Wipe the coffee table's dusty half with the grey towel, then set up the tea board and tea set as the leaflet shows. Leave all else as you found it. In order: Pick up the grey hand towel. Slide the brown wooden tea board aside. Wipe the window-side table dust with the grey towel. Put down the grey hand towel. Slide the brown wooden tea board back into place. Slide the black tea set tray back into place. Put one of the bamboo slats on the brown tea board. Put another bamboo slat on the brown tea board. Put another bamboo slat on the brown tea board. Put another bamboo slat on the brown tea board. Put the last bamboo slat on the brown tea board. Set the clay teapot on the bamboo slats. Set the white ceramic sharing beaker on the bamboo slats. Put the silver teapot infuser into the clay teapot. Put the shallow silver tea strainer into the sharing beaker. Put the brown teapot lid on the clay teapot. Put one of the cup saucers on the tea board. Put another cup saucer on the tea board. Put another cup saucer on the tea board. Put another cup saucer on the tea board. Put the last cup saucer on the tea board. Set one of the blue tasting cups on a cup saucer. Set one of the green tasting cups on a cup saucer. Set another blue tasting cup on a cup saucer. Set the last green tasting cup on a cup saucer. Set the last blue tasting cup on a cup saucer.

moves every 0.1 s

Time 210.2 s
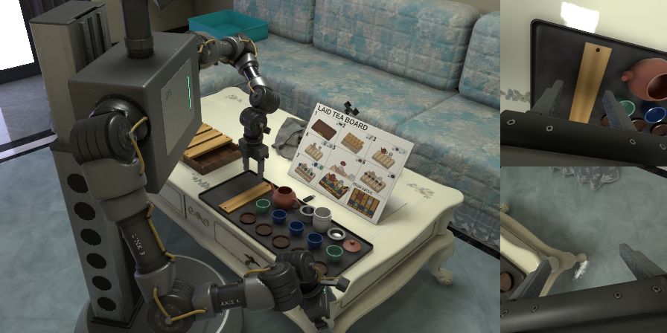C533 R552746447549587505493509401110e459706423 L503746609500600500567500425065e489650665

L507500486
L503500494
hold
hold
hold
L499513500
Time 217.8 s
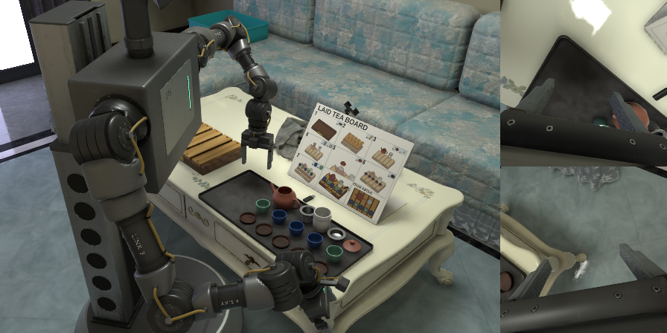C533 R552746447549587505493509401110e459707423 L507746623498599488593498464090e480636671

L533499451497487502506
L534499452497487502500
L533499452497486502504
L532499453497486501500
L530499455497488501503
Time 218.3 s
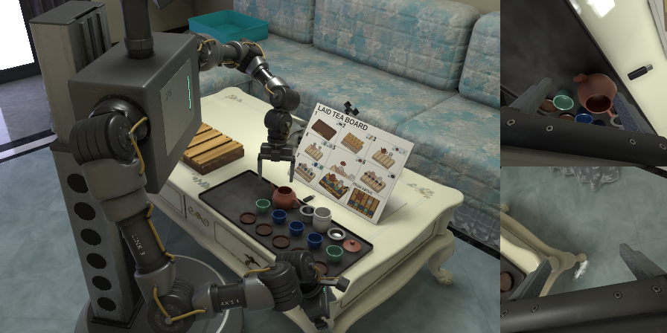C533 R552746447549587505493509401110e459707423 L523746599498598482599499486103e495653661

L524500464498491501500
L518499474498493501500
L509499487
hold
hold
hold
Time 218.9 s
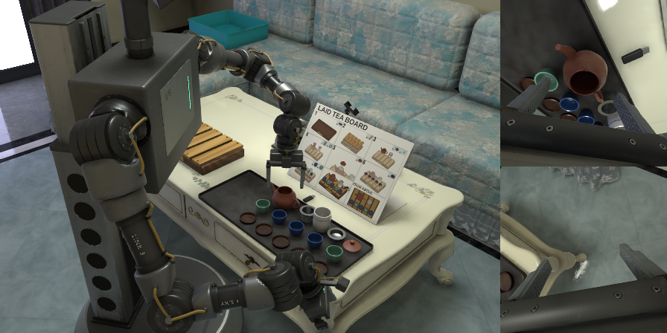C533 R552746447549587505493509401110e459707423 L530746589499598480600500495103e502659654

L500509500500502500500
L500518500500503500500
L500525500500503500500
L500526501
L499524500
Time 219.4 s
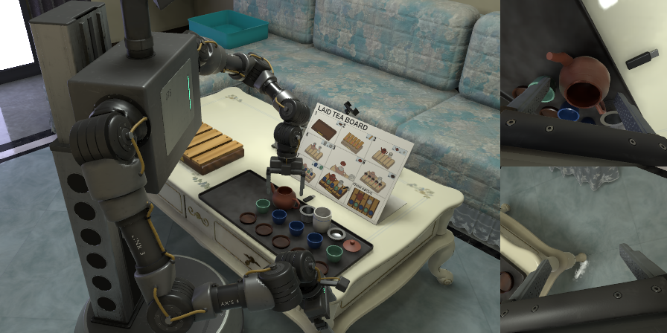C533 R552746447549587505493509401110e459707423 L530755589498598480600500491103e502664652

L500520500
L500511500
L500504500500500500476
hold
hold
